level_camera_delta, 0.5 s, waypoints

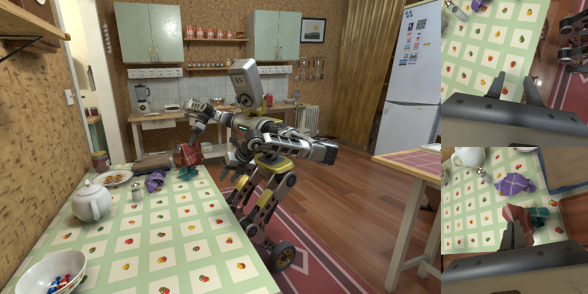R -176 329 1086, -46 81 -36, -33 22 92, 3. L 13 377 750, -46 84 30, 87 34 36, 40. Base. Camera 1268, -1 31 95, 100 4 0

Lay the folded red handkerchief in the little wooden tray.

R480514567485500495497 L500500500 B500500500
